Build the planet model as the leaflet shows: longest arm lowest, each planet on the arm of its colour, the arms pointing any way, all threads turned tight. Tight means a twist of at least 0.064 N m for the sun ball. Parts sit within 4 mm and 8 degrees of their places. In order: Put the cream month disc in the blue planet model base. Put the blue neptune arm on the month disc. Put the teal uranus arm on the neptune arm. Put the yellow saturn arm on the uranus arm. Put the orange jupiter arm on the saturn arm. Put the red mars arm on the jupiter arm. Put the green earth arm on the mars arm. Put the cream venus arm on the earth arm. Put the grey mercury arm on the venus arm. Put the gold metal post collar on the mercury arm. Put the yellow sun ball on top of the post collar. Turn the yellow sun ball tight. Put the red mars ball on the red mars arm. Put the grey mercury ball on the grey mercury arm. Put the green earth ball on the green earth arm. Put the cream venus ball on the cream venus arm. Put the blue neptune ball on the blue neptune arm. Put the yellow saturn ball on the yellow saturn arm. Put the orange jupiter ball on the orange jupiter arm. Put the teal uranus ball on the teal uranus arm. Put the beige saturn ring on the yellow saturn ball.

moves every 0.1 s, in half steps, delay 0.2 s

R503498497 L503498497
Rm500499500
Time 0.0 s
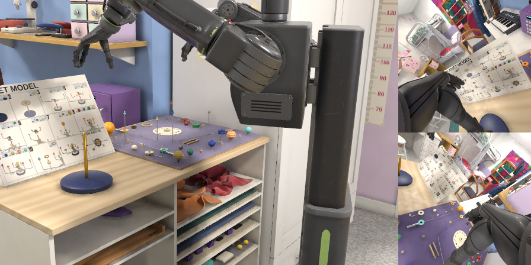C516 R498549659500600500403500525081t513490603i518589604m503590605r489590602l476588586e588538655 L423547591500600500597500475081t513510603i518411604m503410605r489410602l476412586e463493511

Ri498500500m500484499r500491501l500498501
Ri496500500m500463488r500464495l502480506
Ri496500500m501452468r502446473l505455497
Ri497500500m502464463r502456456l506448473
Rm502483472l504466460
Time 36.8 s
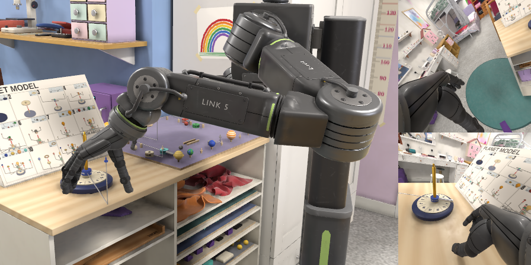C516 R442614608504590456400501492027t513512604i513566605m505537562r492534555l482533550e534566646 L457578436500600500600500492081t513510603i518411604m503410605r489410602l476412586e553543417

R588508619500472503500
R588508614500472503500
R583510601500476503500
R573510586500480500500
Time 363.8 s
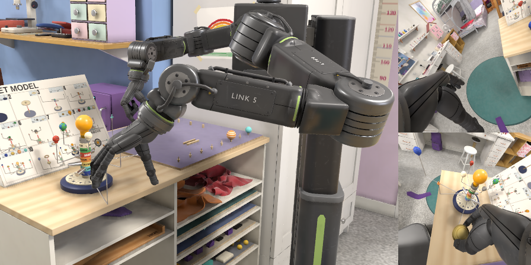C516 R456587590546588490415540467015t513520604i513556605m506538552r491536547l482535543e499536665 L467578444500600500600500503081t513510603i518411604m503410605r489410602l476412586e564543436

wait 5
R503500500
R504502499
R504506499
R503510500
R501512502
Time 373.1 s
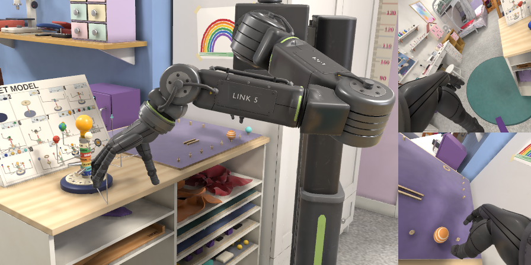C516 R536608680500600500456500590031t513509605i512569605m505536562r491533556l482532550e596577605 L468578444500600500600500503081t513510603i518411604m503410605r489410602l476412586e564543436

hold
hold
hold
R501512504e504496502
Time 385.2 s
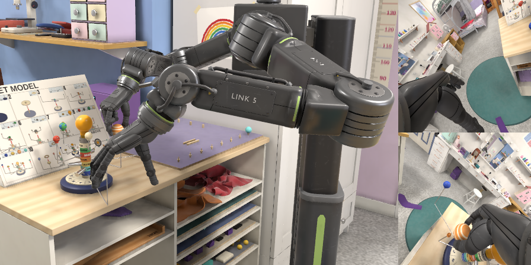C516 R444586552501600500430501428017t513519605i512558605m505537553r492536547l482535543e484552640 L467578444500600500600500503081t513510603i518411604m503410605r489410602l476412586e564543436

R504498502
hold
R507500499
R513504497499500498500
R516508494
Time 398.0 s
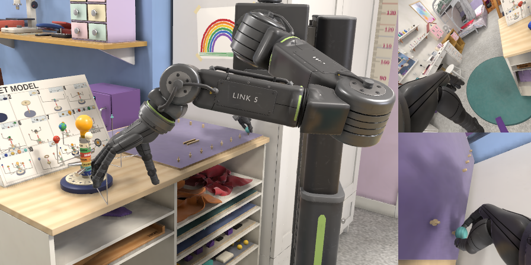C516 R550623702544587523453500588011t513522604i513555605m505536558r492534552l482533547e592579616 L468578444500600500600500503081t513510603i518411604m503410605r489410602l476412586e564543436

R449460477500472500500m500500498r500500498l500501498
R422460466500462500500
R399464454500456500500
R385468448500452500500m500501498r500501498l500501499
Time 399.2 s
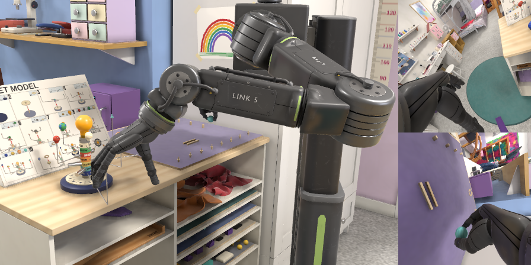C516 R509608684524586545411500546011t513523604i513555605m505537553r491535547l482535543e589578630 L468578444500600500600500503081t513510603i518411604m503410605r489410602l476412586e564543436

R379468437498452501500
R378468436498452501500
R379466434498454501500
R381466433497454503500
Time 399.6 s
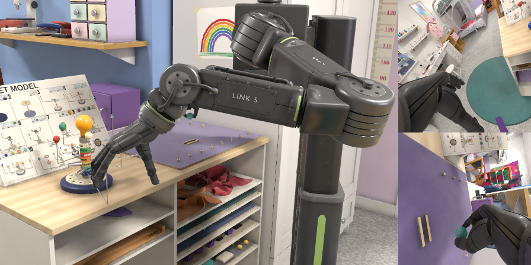C516 R489604674511586549402500521011t513523604i513555605m505537553r491536547l482535543e579579640 L467578444500600500600500503081t513510603i518411604m503410605r489410602l476412586e564543436

R382464432498456504500
R385462429500456503500
R386458423500456503500e391484547
R391456420498456501500e388460563
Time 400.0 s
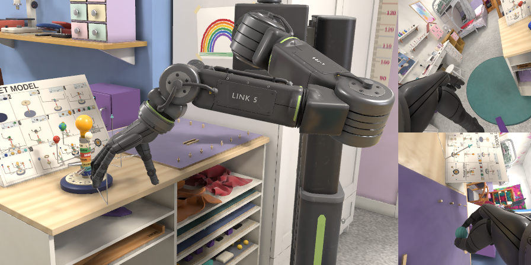C516 R469598663498587550400500496011t513523604i513555605m505537553r491536547l482535543e564580649 L467578444500600500600500503081t513510603i518411604m503410605r489410602l476412586e564543436

R397452414498456501500e386440570
R404452411498456501500e387432564
R411456407497458500500t500513496r500501500e387444540
R416464403497460500500e389456517
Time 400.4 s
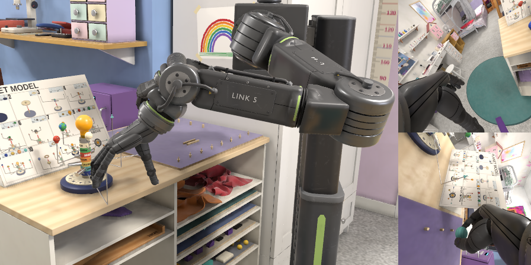C516 R450591650486586548404500472011t513523604i513555605m505537553r491536547l482535543e545576658 L467578444500600500600500504081t513510603i518411604m503410605r489410602l476412586e564543436

R423476405499464498500e398476494
R431490412500470500500
R445500429498476501500
R462504448498484501500
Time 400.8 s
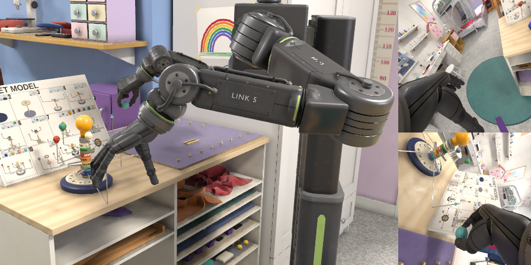C516 R436586634476587544413501451011t512523604i513555605m505537553r491536547l482535543e527568663 L467578444500600500600500504081t513510603i518411604m503410605r489410602l476412586e564543436

R479504468498490501500
R490502485
R498502494
hold
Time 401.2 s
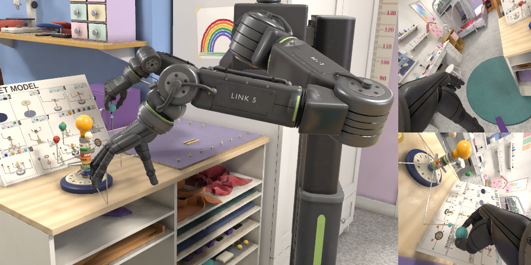C516 R428586624472587541418501442011t512523604i513555605m505537553r491536547l482535543e518569658 L467578444500600500600500503081t513510603i518411604m503410605r489410602l476412586e564543436

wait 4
R504498502
R504496502
hold
R504498502
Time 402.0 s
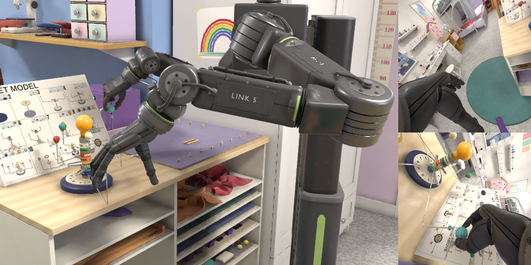C516 R427586624471587541419501442011t512523604i513555605m505537553r491536547l482535543e518570658 L467578444500600500600500503081t513510603i518411604m503410605r489410602l476412586e564543436

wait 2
R506498495
R508498488499500498500e497492505
R510500484e494488508
R510500487500500497500e493484511
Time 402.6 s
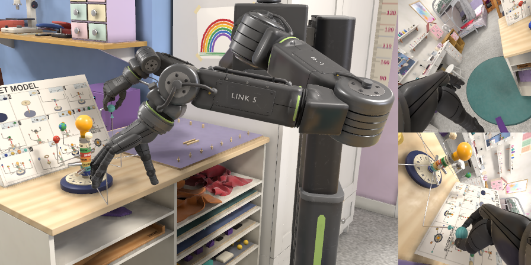C516 R428586624471587541419500442011t512523604i513555605m505537553r491536547l482535543e518569658 L467578444500600500600500503081t513510603i518411604m503410605r489410602l476412586e564543436

R508500491
hold
hold
R503498500
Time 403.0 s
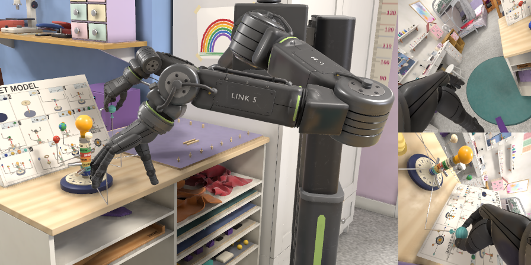C516 R429586621472587541419501442011t512523604i513555605m505537553r491536547l482535543e517568659 L467578444500600500600500503081t513510603i518411604m503410605r489410602l476412586e564543436

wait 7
R503500500
R503502500
R503506500
R501510502
R501512502
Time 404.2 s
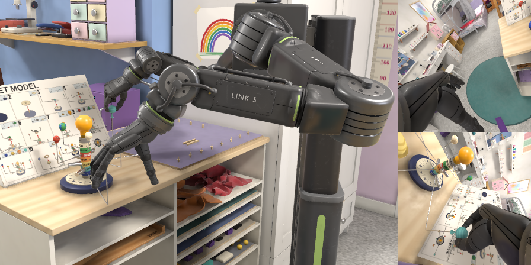C516 R429587621473587541419502442011t512523604i513555605m505537553r491536547l482535543e517567659 L467578444500600500600500503081t513510603i518411604m503410605r489410602l476412586e564543436

R503512500
R503512500
R503512500
hold
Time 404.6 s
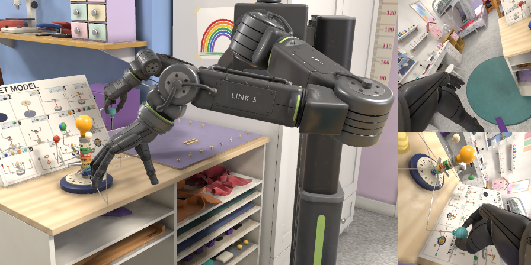C516 R429589621473587541419502442011t512523604i513555605m505537553r491536547l482535543e518568659 L467578444500600500600500503081t513510603i518411604m503410605r489410602l476412586e564543436

hold
hold
hold
hold
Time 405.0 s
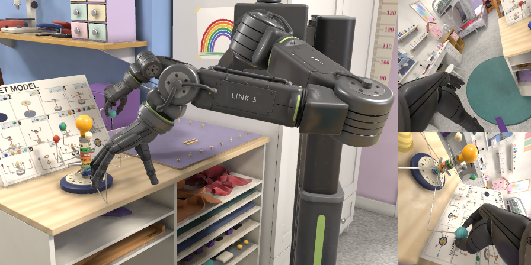C516 R429590621473587541419502442011t512523604i513555605m505537553r491536547l482535543e518568659 L467578444500600500600500503081t513510603i518411604m503410605r489410602l476412586e564543436

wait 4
Rt502510498i502488497
Rt501504499i501495499
Rt500499500i500501500
hold
Rt500499500i500502500
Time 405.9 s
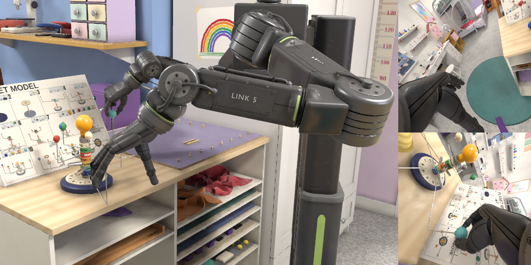C516 R429590621473587541419502442012t513522604i513555606m505537553r491536547l482535543e518568659 L467578444500600500600500503081t513510603i518411604m503410605r489410602l476412586e564543436

Rt500498500i500502500
Rt500498500i500502500
hold
Ri500502500m500499504r500499503l500499503
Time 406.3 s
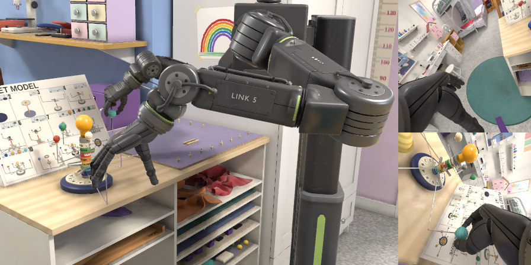C516 R429590621473587541419502442015t512520604i513558606m505537553r491536547l482535543e518568659 L467578444500600500600500503081t513510603i518411604m503410605r489410602l476412586e564543436

R503490500t500496500i500505500m500499506
R504478502m500499506r500498506l501499505
R509462508497504500500m500500505r500499503l501499503e496478517
R520452517496510501500m500500504l500500501e501462533
R540454535493518501500r500500502l500500501e522442554
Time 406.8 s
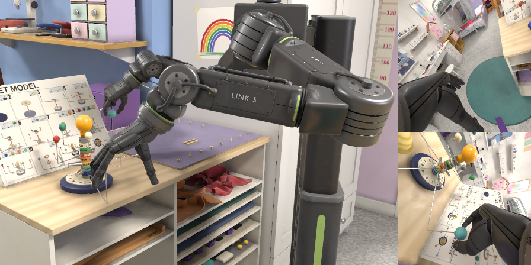C516 R429589621473587541419502442020t512517604i513563606m505536558r491535550l482534546e518568659 L467578444500600500600500503081t513510603i518411604m503410605r489410602l476412586e564543436

R561466553490526501500l500499502e548438564
R577500566487532498500l501499502e574448560
R583536571489538496500t500498500i500501499r500500502l500500501e587464547
R584568568491540495500t500492500i500507499l500500501e589476535
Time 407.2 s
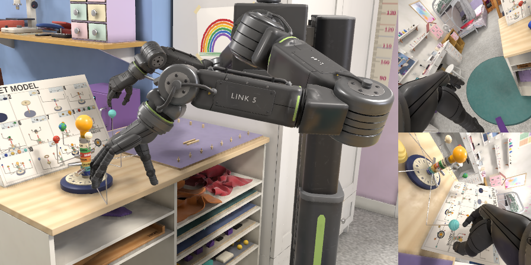C516 R434582625475588540414499449022t512516604i513564606m505536562r491534553l482533548e521561666 L467578444500600500600500503081t513510603i518411604m503410605r489410602l476412586e564543436

R581586562492542494500t500490500i500510500e583482524
R580592558492544494500
R579592554492544494500i500504500
R572584549492540494500
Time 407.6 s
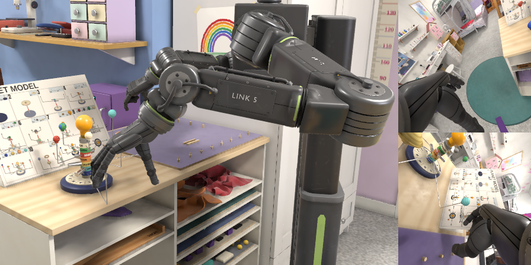C516 R447590636486591538405498468031t512510604i513570605m505536562r491534555l482532550e535556673 L467578444500600500600500503081t513510603i518411604m503410605r489410602l476412586e564543436

R563572541493534495500
R547554531495524497500
R532538520499516498500
R517522511
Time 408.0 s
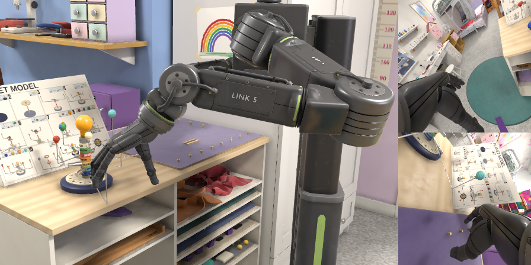C516 R460605644497593536400501491037t512505604i513574605m505536562r491534555l482532550e545553674 L467578444500600500600500503081t513510603i518411604m503410605r489410602l476412586e564543436

R509510505
hold
hold
hold
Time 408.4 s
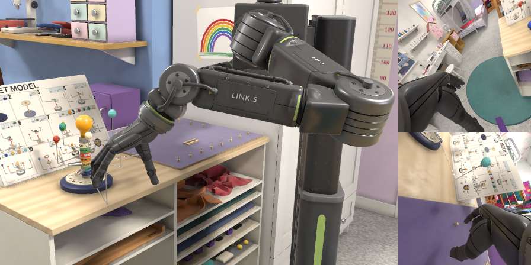C516 R464610647500594535400501498037t512505604i513574605m505536562r491534555l482532550e548553674 L467578444500600500600500503081t513510603i518411604m503410605r489410602l476412586e564543436

hold
hold
R500500500
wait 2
R500500500 B499499503
B494495512
B486489526
R505498503498500501500 B478482540
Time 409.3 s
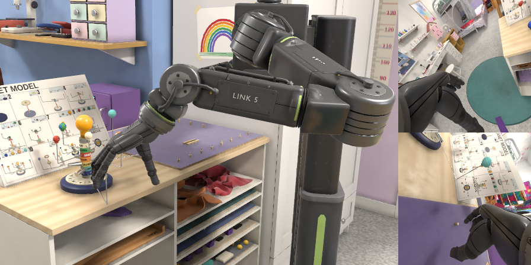C516 R463610646500593536400501497037t512505604i513574605m505536562r491534555l482532550e548553674 L468578443500600500600500504081t513510603i518411604m503410605r489410602l476412586e565543436

B472476552
B467472562
R502500503 B464469569
B463467573
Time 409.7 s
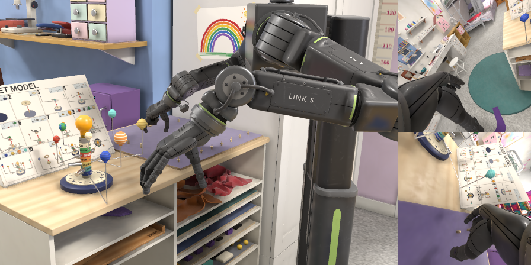C516 R463610641495594535401501484037t512505604i513574605m505536562r491534555l482532550e544553679 L494578440500600500599500517081t513510603i518411604m503410605r489410602l476412586e587543444

B463466573
B463468571
B466470566
B470474557
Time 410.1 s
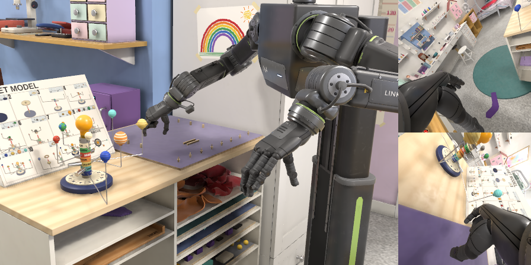C516 R462610632488594533407501463037t512505604i513574605m505536562r491534555l482532550e533553686 L536578442500600500593500538081t513510603i518411604m503410605r489410602l476412586e625543465

B476479546
B483486533
B490492519
hold
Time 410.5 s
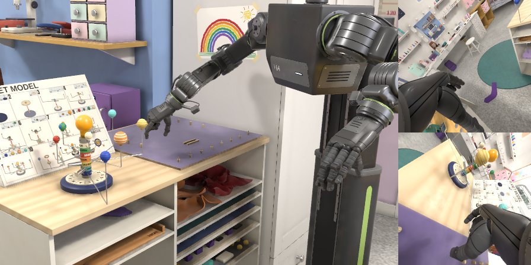C516 R464610626483594530414501449037t512505604i513574605m505536562r491534555l482532550e524553690 L567577451499600499585501552081t513510603i518411604m503410605r489410602l476412586e653543489

hold
hold
hold
hold
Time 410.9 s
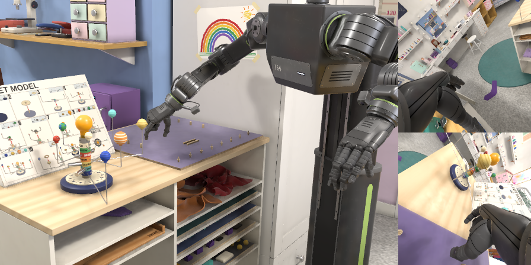C516 R464610624482594530415501447037t512505604i513574605m505536562r491534555l482532550e523553691 L570578451500600500584500554081t513510603i518411604m503410605r489410602l476412586e658543494

hold
hold
hold
R490506500500504500500
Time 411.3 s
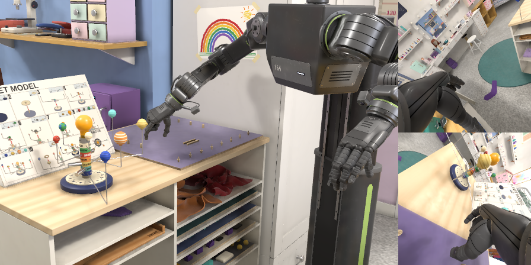C516 R464610624482594530415501447037t512505604i513574605m505536562r491534555l482532550e523553691 L570578451500600500584500554081t513510603i518411604m503410605r489410602l476412586e658543494

R478512502498512500500
R463522510496522503500
R453528522497532505500
R447528535497540505500
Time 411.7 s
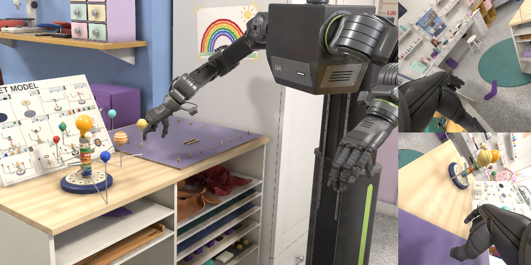C516 R462611624483594530413501450037t512505604i513574605m505536562r491534555l482532550e522555690 L570578451500600500584500554081t513510603i518411604m503410605r489410602l476412586e658543494

R449526547495546505500
R453520559495548505500
R458516566495548505500
R459510572495548505500
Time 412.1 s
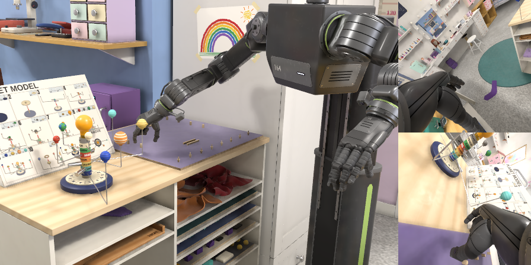C516 R454616630488594531404498471037t512505604i513574605m505536562r491534555l482532550e522561686 L570578451500600500584500554081t513510603i518411604m503410605r489410602l476412586e658543494

R460504578493548505500
R460496586493548505500
R461488592491548506500
R460480600490548504500e496478515
